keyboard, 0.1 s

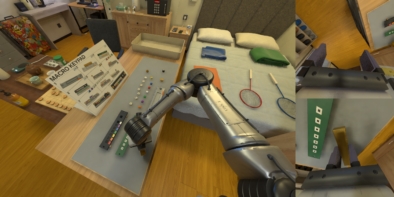R -35 520 112, 0 100 -1, 97 0 26, 24. L -449 237 -109, 0 100 0, 87 0 50, 94. Base. Head -30 54. Camera 574, 0 81 58, 100 0 0

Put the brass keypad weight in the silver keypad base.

R> d6 r10 w13 e3 x23
